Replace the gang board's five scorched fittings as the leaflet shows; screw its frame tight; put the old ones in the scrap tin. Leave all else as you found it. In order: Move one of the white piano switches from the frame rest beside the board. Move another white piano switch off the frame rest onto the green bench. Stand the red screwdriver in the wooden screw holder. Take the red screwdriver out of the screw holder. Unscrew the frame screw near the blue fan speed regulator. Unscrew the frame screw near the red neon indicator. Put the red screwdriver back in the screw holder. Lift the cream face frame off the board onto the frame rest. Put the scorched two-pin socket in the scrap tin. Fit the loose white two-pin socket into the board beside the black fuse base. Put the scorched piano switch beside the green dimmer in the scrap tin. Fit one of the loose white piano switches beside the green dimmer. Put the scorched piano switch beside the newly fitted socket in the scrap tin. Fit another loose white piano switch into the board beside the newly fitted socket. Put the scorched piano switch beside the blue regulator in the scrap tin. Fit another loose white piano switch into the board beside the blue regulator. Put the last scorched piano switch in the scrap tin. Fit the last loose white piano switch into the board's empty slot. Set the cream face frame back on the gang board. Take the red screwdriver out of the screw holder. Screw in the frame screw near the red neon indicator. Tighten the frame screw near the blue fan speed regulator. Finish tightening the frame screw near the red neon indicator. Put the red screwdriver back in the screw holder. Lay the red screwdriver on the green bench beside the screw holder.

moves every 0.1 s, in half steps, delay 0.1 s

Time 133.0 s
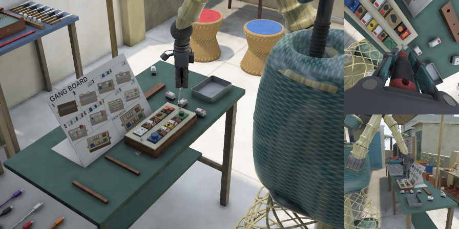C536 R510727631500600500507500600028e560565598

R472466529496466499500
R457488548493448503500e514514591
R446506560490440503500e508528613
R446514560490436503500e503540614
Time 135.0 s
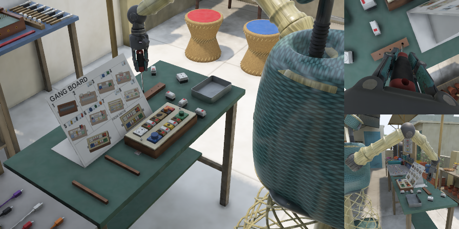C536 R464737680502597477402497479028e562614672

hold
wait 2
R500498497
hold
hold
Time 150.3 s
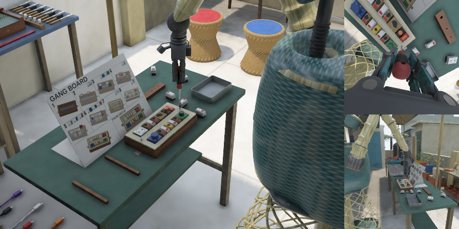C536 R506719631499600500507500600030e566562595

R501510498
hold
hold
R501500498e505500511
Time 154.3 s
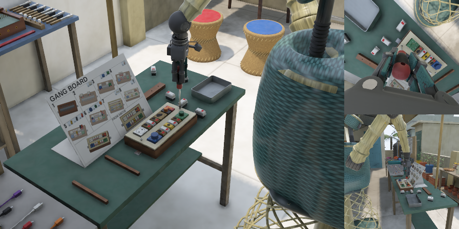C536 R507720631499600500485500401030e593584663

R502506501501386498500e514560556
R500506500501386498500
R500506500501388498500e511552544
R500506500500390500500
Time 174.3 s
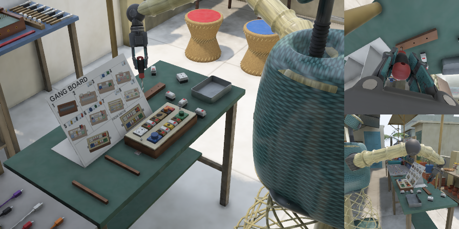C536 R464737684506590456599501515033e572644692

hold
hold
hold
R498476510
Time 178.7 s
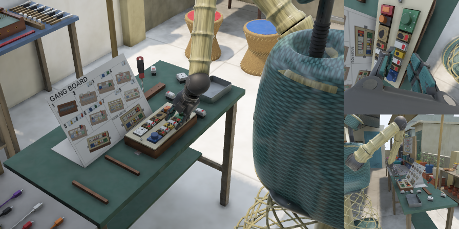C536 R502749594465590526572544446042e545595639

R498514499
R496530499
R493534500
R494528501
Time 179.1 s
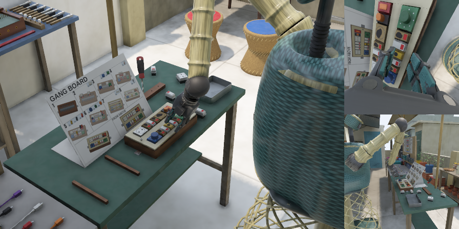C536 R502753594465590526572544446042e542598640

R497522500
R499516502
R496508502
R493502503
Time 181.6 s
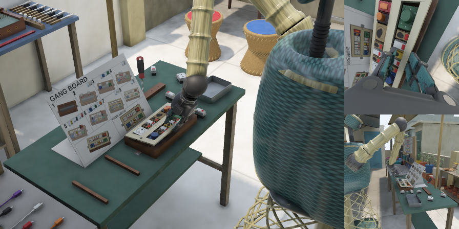C536 R501752594467591525573541446032e543597639

R493506507483500476500e515488506
R490504508483500476496e513500516
R491504506483500476500
R490504508483500478495
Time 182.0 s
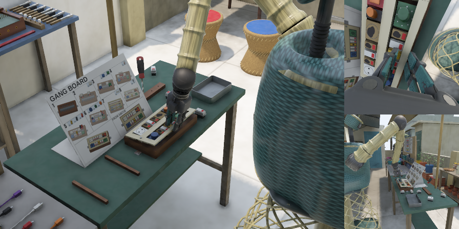C536 R501753595486598512579519441026e547595641

R491504506483500478500
R490504508482500477500
R491506506482500477500
R492504504485500482478
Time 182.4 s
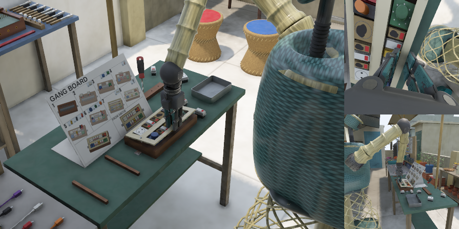C536 R500753595505600498580495440022e550605655

hold
R491498506499500502500
R492500504
R493500503
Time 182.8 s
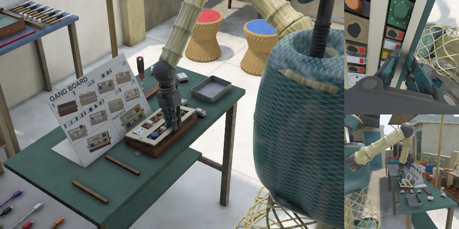C536 R500754595514599491579483441017e551612662

R498500499
R501500498
hold
hold
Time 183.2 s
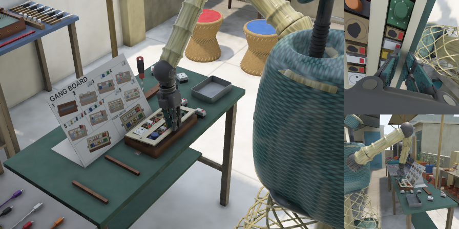C536 R501754595513599491579484441017e551611661

hold
hold
R500496497
hold
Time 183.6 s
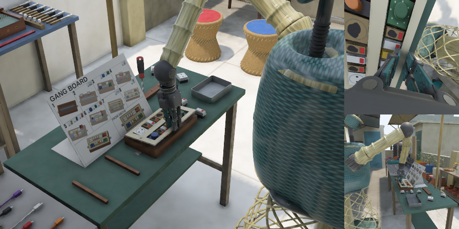C536 R501754595513599491579484441017e551611661

R501498498
hold
hold
R501500498505500503500e496490488
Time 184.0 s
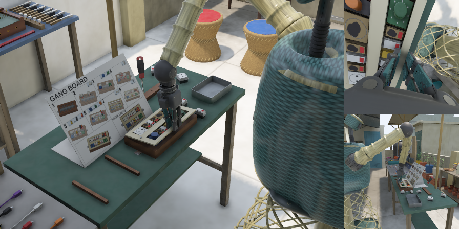C536 R501754595513599491579484441017e551610661

R502500497509500509500e492476473
R501484496
R502466497503500502500
R502458501
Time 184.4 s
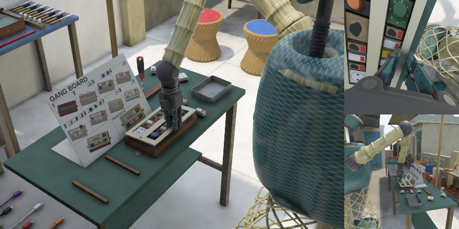C536 R501753594509599495580490440017e551607658

R498458499
R492462490e516486502
R487466481e505490493
R479474471e490492483
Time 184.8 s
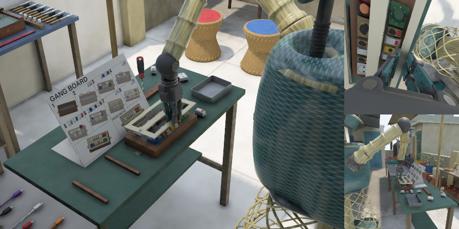C536 R500744594509600495580490440017e555602658

R473482462502500501500e476492471
R464490447e462496461
R453494435502500504500e451500448
R447500429
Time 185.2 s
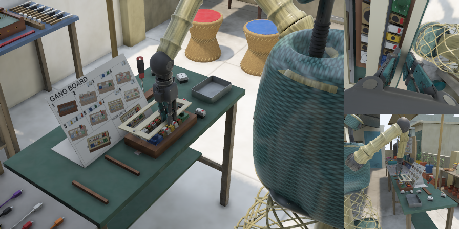C536 R494740585509600496580491440017e550601652

R446502428502500504500
R449506427e443510438
R449510427500500503500e445516442
R449514427500500503500e447520440
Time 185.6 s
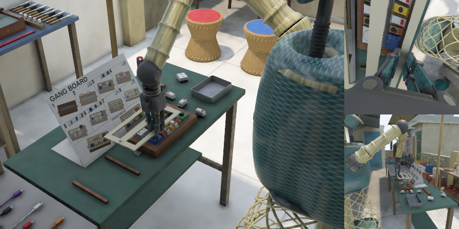C536 R483740570507600498580493440017e538602638

R447516429502500504500e449520437
R447520429
R449522430502500504500
R451528431e455528436
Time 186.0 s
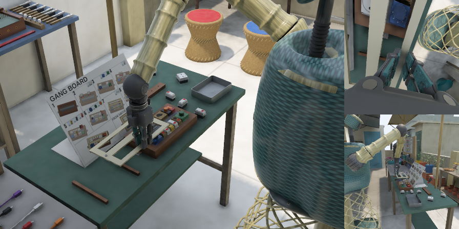C536 R471744554506600499580495440017e526607625

R451530431501500506500e455534439
R451530434
R455530436
R462530446500500503500
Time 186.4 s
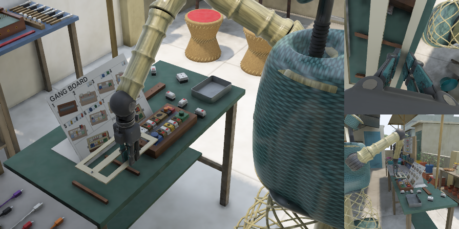C536 R460750539504600500580497440017e516615611

R468526458502500504500
R476522471
R486520478e487522481
R490520486
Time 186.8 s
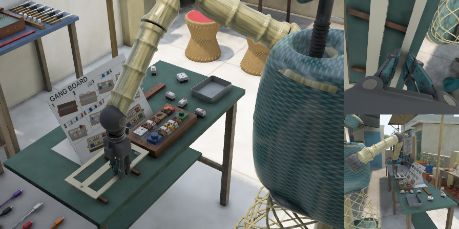C536 R453756529502600501580499440017e510621600

R492520490
R495522494
R498526496
R500526500
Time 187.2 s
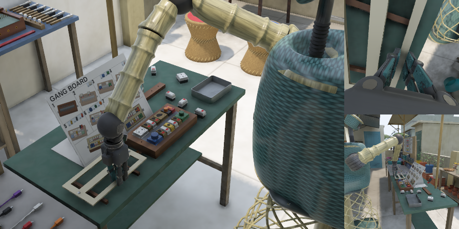C536 R451761527502600501580499440017e507625598

R502524501
R500514500
hold
hold
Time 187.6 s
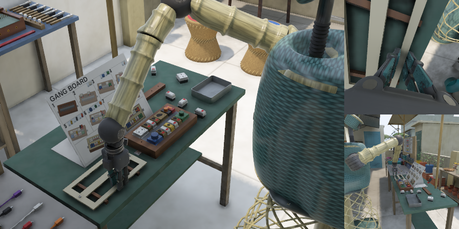C536 R451766527502600500580499440017e506628597

hold
R502504501502500501517
hold
R501502498
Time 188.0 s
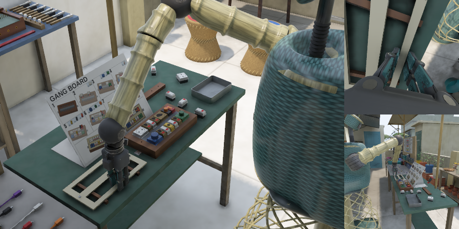C536 R451766527501600501580499440031e506628597

hold
hold
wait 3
R499500502
hold
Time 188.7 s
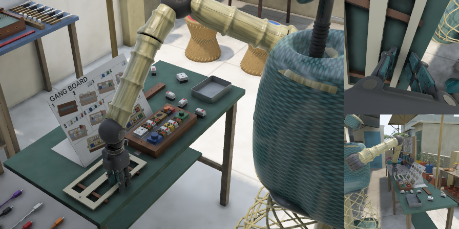C536 R451766527501600501580500440034e506628596

hold
hold
R502474501e506490512
R504450508501500498522
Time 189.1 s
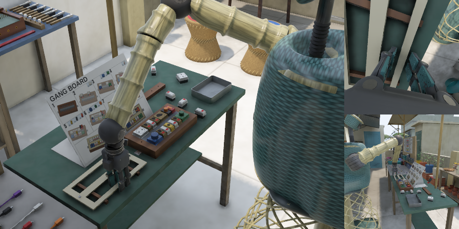C536 R451766527501600501580499440034e506628596

R512446528505500496500
R522460552506500495500
R529472574510500492500e524468542
R534478590512500489500e525472544
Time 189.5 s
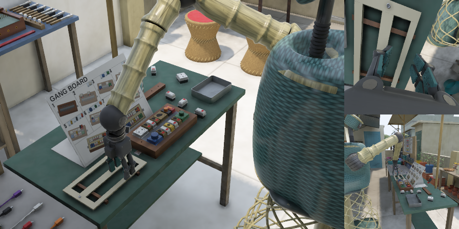C536 R455756535504600504580500440057e510620601

R537482597512500489500e526472543
R537484597514500490500e526472540
R538486595515500489500e525474537
R537484597515500489500e526474536
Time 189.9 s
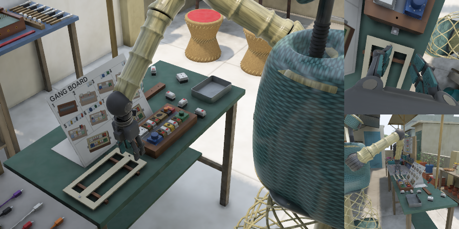C536 R463752555511598514580500440056e516614611

R537484597514500490500e527474534
R540486596514500490500e529476532
R537484597515500489500e528478530
R537484597515500489500e526480528
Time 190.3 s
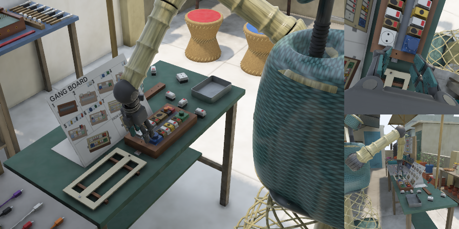C536 R471748576518596524580500440056e523608619

R535484596515500489500e526478526
R537486597514500490500e526480526
R537486597514500490500e527480524
R537484597515500489500e527482521
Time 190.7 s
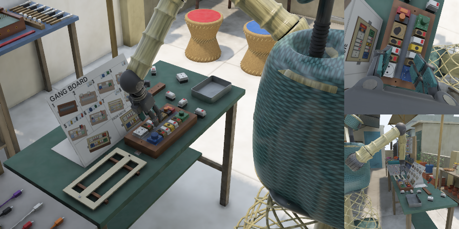C536 R479745597525591533580500440056e529604626

R534486590514498490500e523486519
R531494581513500492500e517490517
R523506558510500492500
R513516534
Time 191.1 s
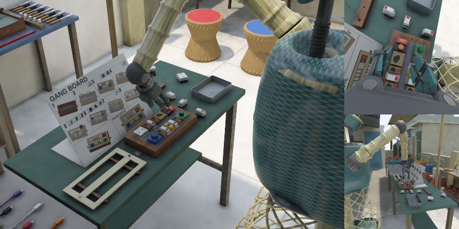C536 R487743616531586541580500440056e534600631

R504514515504500498500
hold
hold
hold
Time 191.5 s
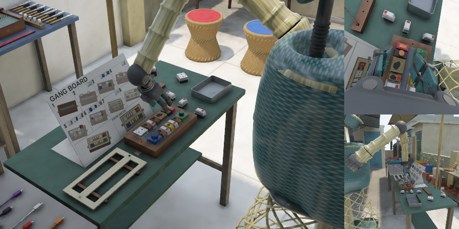C536 R488745619532585543580500440056e534601631

R500522500
R500542500
R500550500e474534502
R498544499
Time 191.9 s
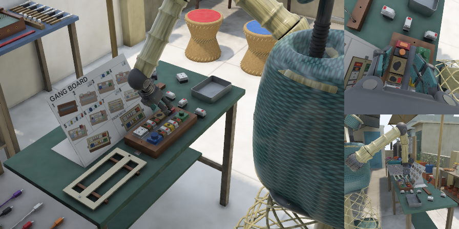C536 R488751619532585543580500440056e531604630

R500526500
hold
hold
R500500500500498500460
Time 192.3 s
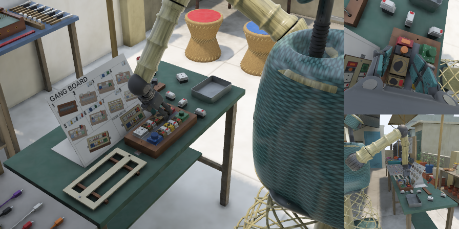C536 R488756619532585543580500440056e528608630

R500500500500500500460
R500500500500500500460
R500498500500500500460
R500498500500500500490
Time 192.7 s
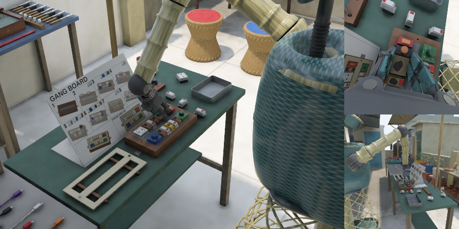C536 R487756619532585543580500440041e528608630

R500498500500500500490
R500498500500500500490
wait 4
R500474500
R500450500
R503436500e535462510
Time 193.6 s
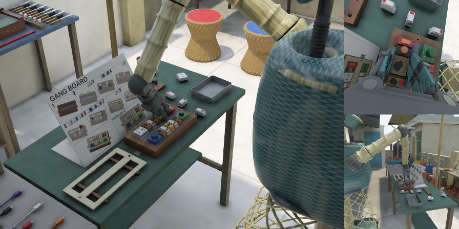C536 R487755619532585543580500440040e529607630

R506442502
R514452515
R526460528
R548474546500502500500e549472535
